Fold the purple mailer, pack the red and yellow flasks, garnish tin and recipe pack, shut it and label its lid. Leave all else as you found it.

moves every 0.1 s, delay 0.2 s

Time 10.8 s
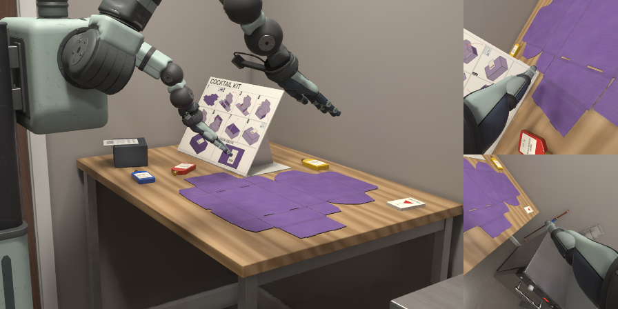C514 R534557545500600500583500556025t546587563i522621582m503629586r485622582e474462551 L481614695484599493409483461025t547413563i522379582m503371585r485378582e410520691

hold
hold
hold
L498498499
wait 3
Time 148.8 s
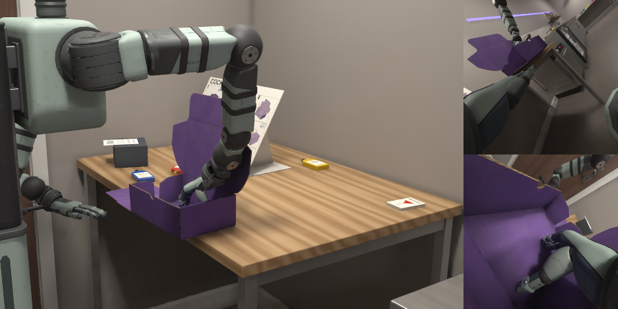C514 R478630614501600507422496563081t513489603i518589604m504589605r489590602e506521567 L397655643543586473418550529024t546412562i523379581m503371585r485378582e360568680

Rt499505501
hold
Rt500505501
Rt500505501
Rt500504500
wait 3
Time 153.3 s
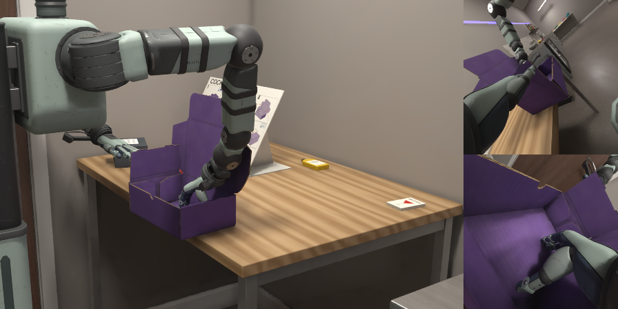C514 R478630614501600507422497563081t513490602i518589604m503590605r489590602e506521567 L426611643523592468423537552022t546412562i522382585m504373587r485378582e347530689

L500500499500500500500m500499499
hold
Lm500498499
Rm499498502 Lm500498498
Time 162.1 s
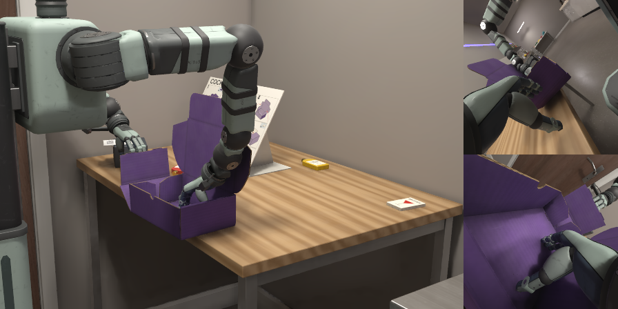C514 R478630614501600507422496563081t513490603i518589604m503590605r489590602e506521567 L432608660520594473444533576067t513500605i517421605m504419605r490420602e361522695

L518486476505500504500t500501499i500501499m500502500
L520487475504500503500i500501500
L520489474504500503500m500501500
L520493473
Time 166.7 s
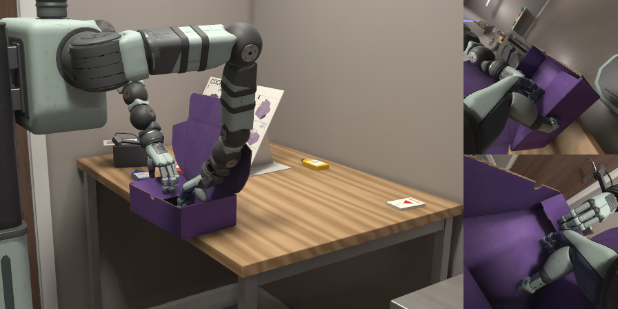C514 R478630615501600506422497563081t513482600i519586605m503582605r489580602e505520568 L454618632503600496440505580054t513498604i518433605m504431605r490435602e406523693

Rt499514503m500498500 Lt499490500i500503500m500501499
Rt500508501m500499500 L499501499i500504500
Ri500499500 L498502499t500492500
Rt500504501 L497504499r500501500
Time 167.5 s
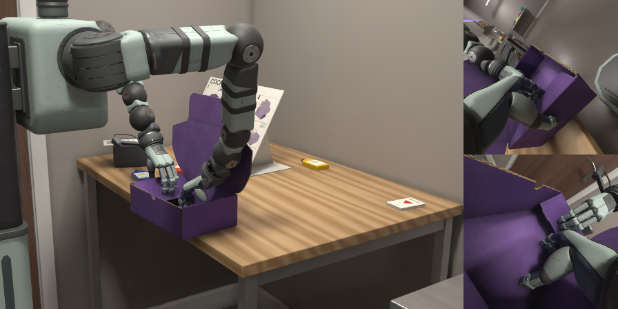C514 R478630615501600506422497563071t512497604i517580606m503580605r489581602e505520568 L453619632503600496440505580048t512493605i518433605m504431605r490436602e405524693

L497508502t500494500i500505500m500503500
L497507502t500494500i500505500m500503500r500502500
L497507502t500494500i500506500m500503500r500501500
Rt501504501 L497506502m500503500
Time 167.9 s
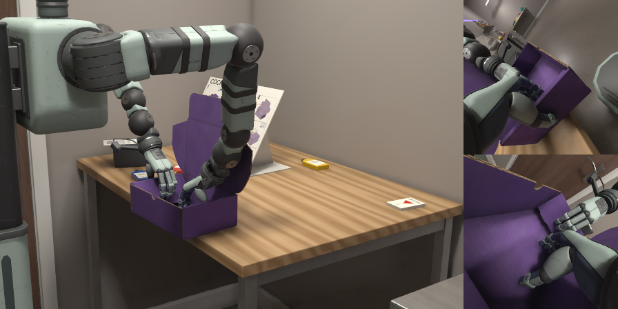C514 R478630615501600506422497563071t512497605i517580606m503580605r489581602e505520568 L453622633503600496440505580040t513488605i517438605m504434605r490438602e405526693

Rt501504500 L497505502t500494499i500506499m500504500
Rt501505500 L497503502t500492499i500506499m500504500
L497500502t500492499i500507499m500504500r500501500
L497497503t500492499i500507499m500504500
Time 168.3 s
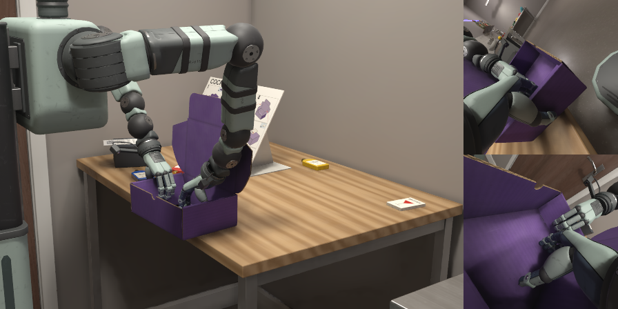C514 R478630615501600506422497563070t512497604i517580606m503580605r489581602e505520568 L452625634503600496440505580030t513483604i517442605m504438605r490439602e405527693

L497496502t500491498i500509498m500504499
L498496502t500490498i500510498m500504499r500501500
Rt500502501 L498496502t501489497i499512497m500505499
Rt500501501 L498497501t501488497r500501500
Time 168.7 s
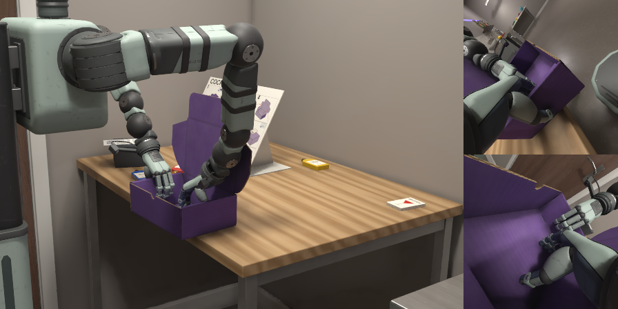C514 R478629615501600506422497563068t513500604i517580606m503580605r489581602e505520568 L451624635503600496440505580023t513479604i518444605m504443605r490440602e403526694

Rt500500501 L498498501t501486496i499513496m500505499r500502500
Rt500499500 Lt501485496i500514496
Lt502484496m500505499
Rt501497499 L499499500t502483495i500515495m500506498r500502500
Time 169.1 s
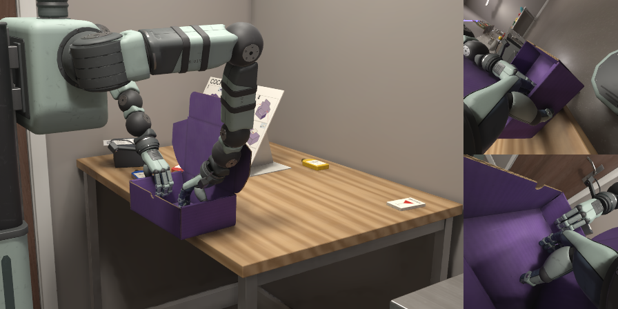C514 R478629615501600507422497563066t512502605i517580606m503581605r489581602e505519568 L450623636503600496440505580020t512478604i517445605m503444605r490442602e402526694

Rt501496499 Li499516494
Lt502482494i499517494r500502500
Rt500496499 Lt502481494m500507498r500502500
Rt500497500 Lt502479493i500518494r500502500
Rt500497500 L499498500
L500496499t503477491i499519493m501507497r500503499
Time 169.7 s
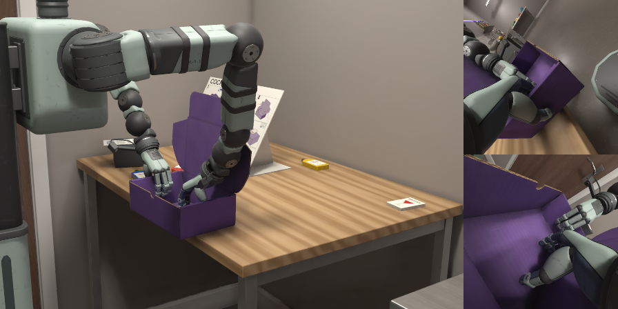C514 R478629615501600507422496563070t513498604i517580606m503581605r489581602e505520568 L450623636503600496440505580019t512477604i518446606m503445605r490445602e402526694

L500494499t503476491
R501502498500500500500 L500493498t503475490i499519492m500507497
L500494498t503474489i499520491
Rt500501500 Lt504471488i499523491m500510497
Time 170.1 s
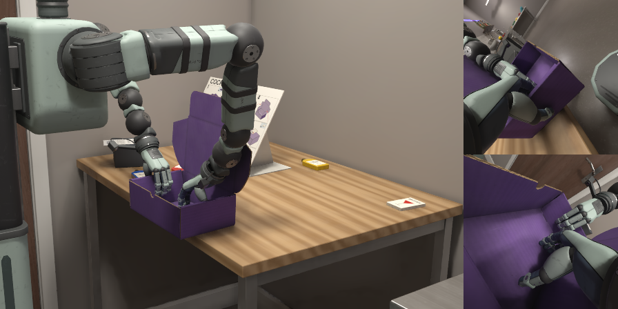C514 R478629615500600508422495563072t513497604i518581606m503582605r489581602e506520567 L450622636503600496440505580018t512477604i518447606m504446605r490446601e402525694

Lt504470488i500522491r500502500
Rm500498501 Lt505470487i502521491r500502500
L502497498t505468485i501520491m501508497r500502500
Lt505468484i500520491r500503499
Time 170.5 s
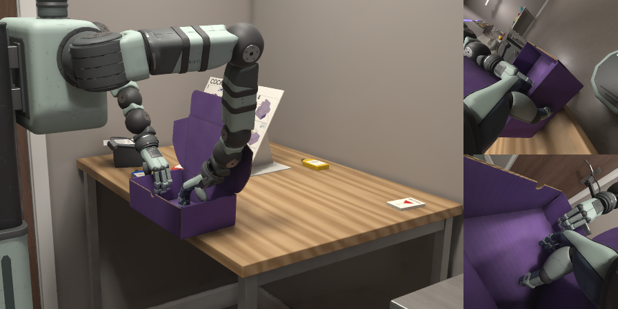C514 R478629615499600508422495562070t513497604i518580606m503581605r489581602e506520567 L450622636503600496440505580009t512473604i516453604m503452604r490448601e402524694

Ri500501499 Lt504471485i500519491m500507497
Lt504470484i499521490m500508497r500502500
Ri500502499m500501500 Lt504468483i498522489m500509497
Ri500501500m500501501 Lt504466481i498523488m500509496r500502500
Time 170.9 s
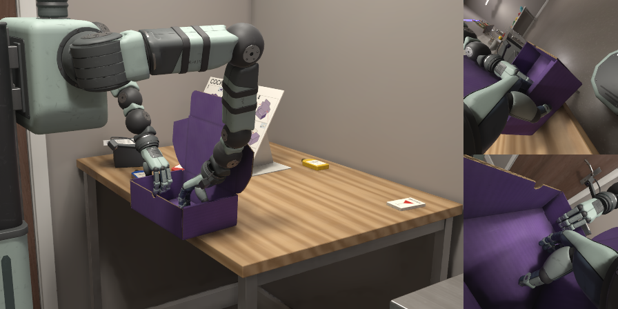C514 R478629615500600508422495562070t513497604i518580605m504579605r489581602e506520567 L450621636503600496440505580004t513471603i518455605m504454604r490451601e402524694

Rt500501500
Rm499502501 L501503498t504469483i498519490m501508496r500502500
L501512498t503475489i498515493m501506497r500501500
L500517499t502479492i499513495m501505498
L499518499t500482493i497511495m500504498
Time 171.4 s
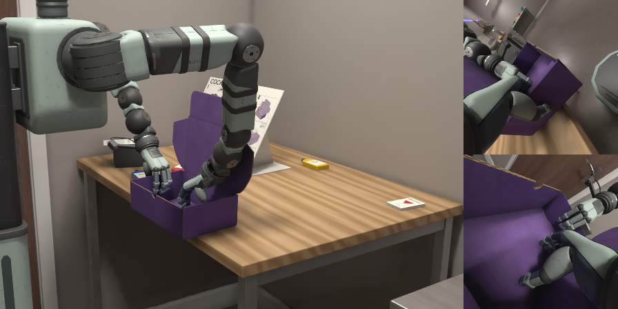C514 R478629615500600507422496563071t513497604i518581605m503580606r489581602e506520567 L450623636503600496440505580003t513471603i518455605m503454604r490453601e403526694

L497522499t500483494i495508496m501502499r500499501
Rt500502500 L498523500t501485495
L499517500t502486496i499508497m500502500
Rm501500500 L498511500t501487496i500507497m500501500
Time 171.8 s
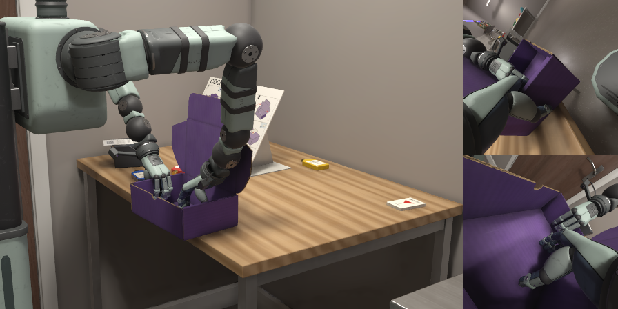C514 R478630615501600507422496563072t512497604i518581605m503581606r489581602e505520568 L451628636504600495440506580004t513471604i517455605m504454604r490452601e405530693

Rt500502501 Lt501487496i500506498
Rt501503501 Lt501487496
Lt501488496
L498508501t501494499i500503499
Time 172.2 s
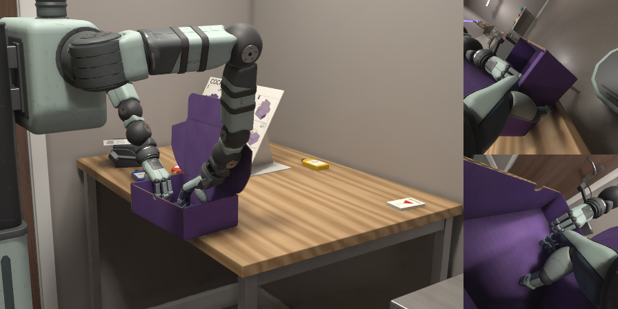C514 R478630615501600507422496563072t512497604i518581605m504581606r489581602e505520568 L451629636504600495440506580005t513473604i517456605m504455604r490452602e405530693

L497505502t500499500i500500499
L497503502t500501500i500499500m500499500r500499500e495502502
L497500502501499501500
L497498502t500501500i500499500m500499500r500498500
L498499502500499500500t500501500m500499500r500498500
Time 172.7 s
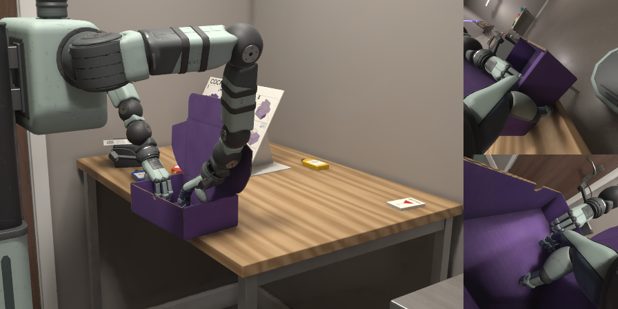C514 R478630615501600507422496563071t512498605i518581605m504581606r489581602e505520568 L451629636504600496440506580008t513474604i517454605m504453604r490452602e404531693

L498488501t500505500i500496500m500495500r500494500
L499469500t500508500i500488499m500488500r500491500
L499456500t500508500i500485499m500487500r500491500
L498454500t500505500i500489499m500492500r500494500
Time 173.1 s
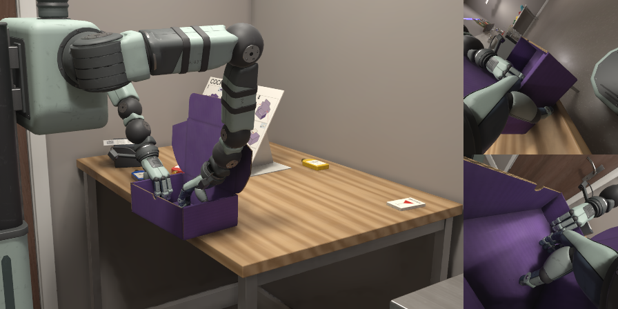C514 R478629615501600506422497563070t513499605i518581605m504581606r489581602e505520568 L450625637503600496439505579015t513477604i517450605m504449605r490447602e401526694

L495466503t500501500i500497500
L492484508i500501501
L491501508
L495510504
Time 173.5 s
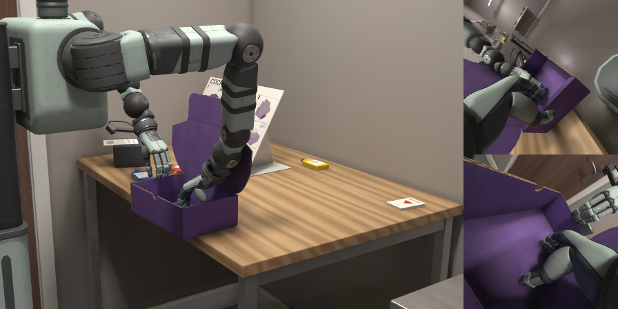C514 R478629615501600507422496563070t512498605i518581605m504581606r489581602e505520568 L449609638504600496439505579031t513482604i517438604m504439605r490440602e393515695

L499513500
L499513499m500500501
Rt502501500 L498514501i501500500
Rt502501500
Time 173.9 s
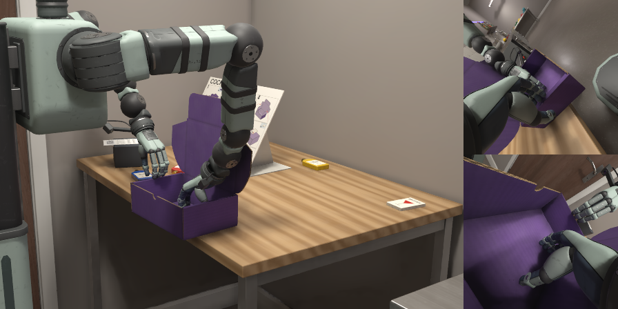C514 R478629615501600507422496563070t512498605i518581605m504581606r489581602e505520568 L447611639505600495440507579029t513482604i517439605m504442602r490439602e393517696

Lm499497505
L496511503m499496506
Rt502500500 Lm499495506
Lm499494507
Rt503500500 Lm499493507
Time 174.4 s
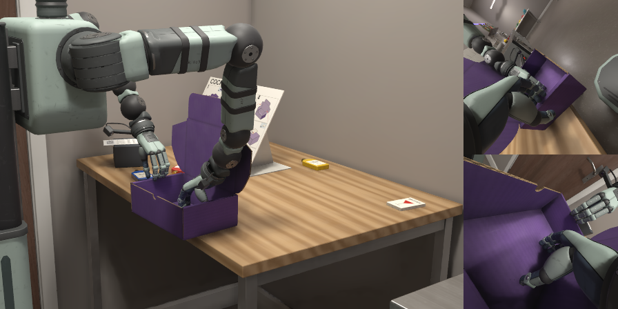C514 R478629615501600507422496563070t512499604i518581605m504581606r489581602e505520568 L448612639506600494440508579028t513482604i518439605m503444601r490439602e393518696

R501499498500501500500t503496500i500503500m500503499r500503500 L496503504t500504500i500496500m499486508r500495500e499502500
R502496495499503500500t503492499i500504500m500506499r500506500 L497490504t500508500i500492500m499479508r500492500
R502494495499507499500t501490498i500506500m500508500r500507500 L494478507t500511500i500490500m500474505r500489500
R499495496500510499500t499494499i500505499r500506500 L488469514t500512500i499489500m500483499r500489500
R495497497500512500500 L481467522t500510500i499490500m501496497r500490500
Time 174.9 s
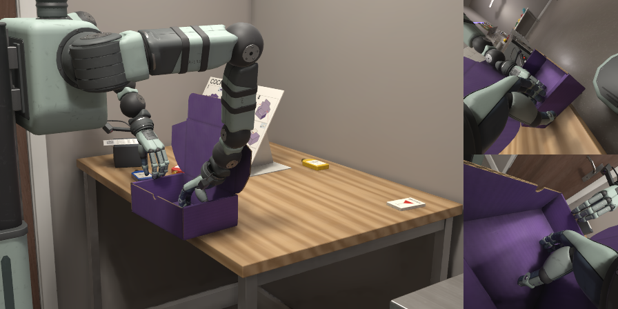C514 R479629614501600506424497565079t515493604i518585605m504585605r489586603e506518566 L447608641504600495439506579044t513487604i518434605m503428609r490433602e389514696

R493499498500513500500t498500500 L477468527i500494500m500503497
R495500499500511500500t499501500 L481476522m500504498
R498500500 L491489510
R500504500
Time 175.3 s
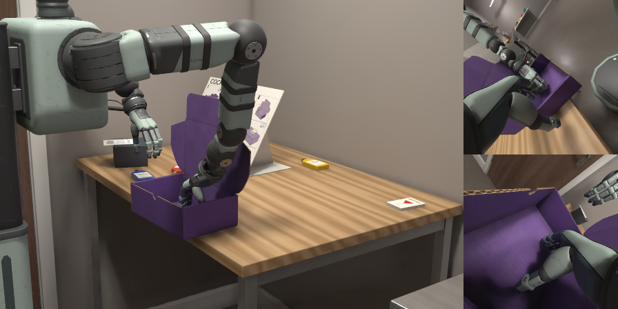C514 R477628613503600505439498579081t513489603i518589604m504590606r489591602e507518564 L438594651504600496439506579064t512498604i518423605m503421606r490422602e368510694

R501510499
R505510502501501500500 L501499499
R513505507500502499500
R521504511499504499500m498500500
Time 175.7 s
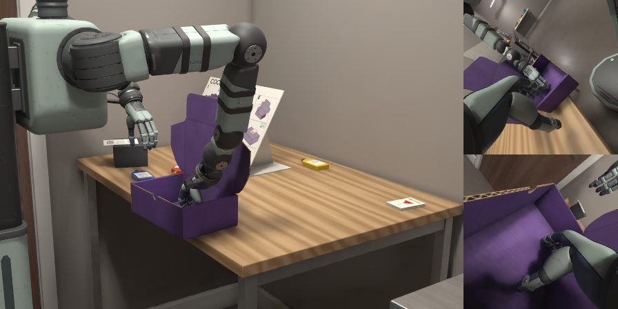C514 R477630613502600505440497580081t513490603i518589604m505589605r489591602e507521564 L438593652503600496439506579064t512499604i518423605m503422605r490422602e368509694

R525504514499504499500
R525504513499504499500t498500500m497498501
R524504512500504499500m497497501
R524504512500505499500t498501500
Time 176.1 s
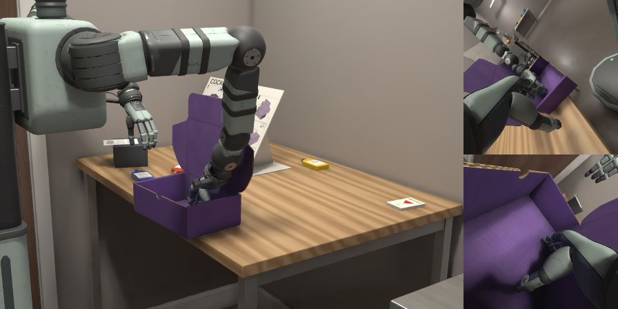C514 R485630619503600505443497582081t514489603i518589604m505592604r489591602e507522565 L438593652503600496439506579064t512499604i518423605m503422605r490422602e368509694

R525504512499505499500m497496501
R520504509499503499500t497502500m498495502
Rt497503500
R503500500
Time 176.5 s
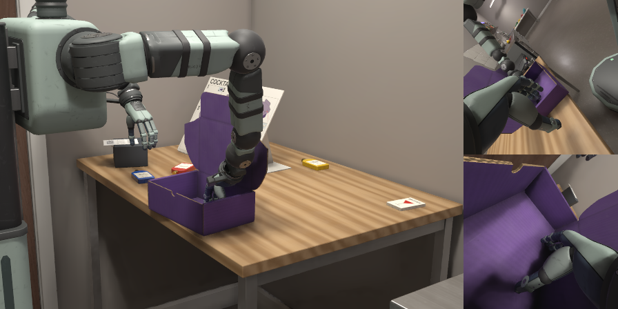C514 R495630624503600505448497586081t513488602i518589604m504592604r489591602e507524565 L438593652504600496439505579064t512499604i518423605m503422605r490422602e368509694

R499495501499499499500t498504501m497494502
R496490502m498494501
R494485502500498500500t501499501m500499500
R495487501500498500500m502502499
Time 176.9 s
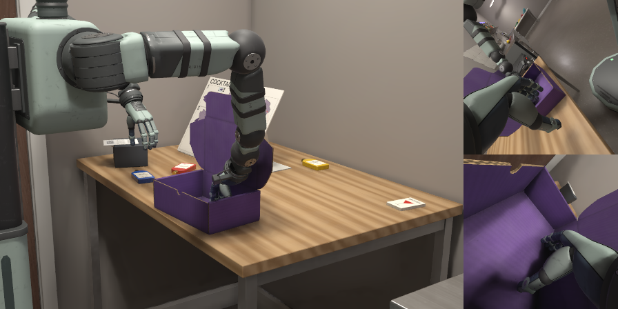C514 R496629626503600505448498585081t511491603i518589604m501587606r489591602e506521566 L438593652503600496439505579064t512499604i518423605m503422605r490422602e368509694

R497494500t501498500m502503499
hold
hold
Rm500501500
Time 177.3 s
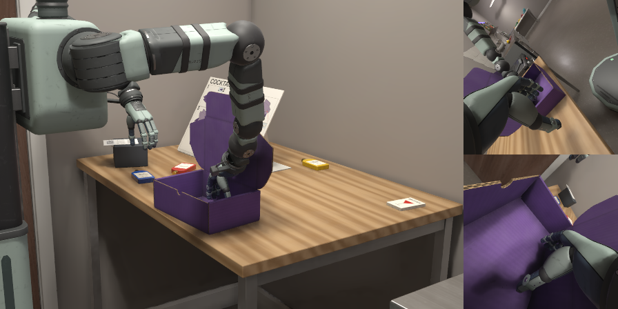C514 R494625627503600505446498584081t512490603i518589604m503589605r489591602e506519566 L438593652503600496439506579064t512499604i518423605m503422605r490422602e368509694

hold
hold
L498499497
hold
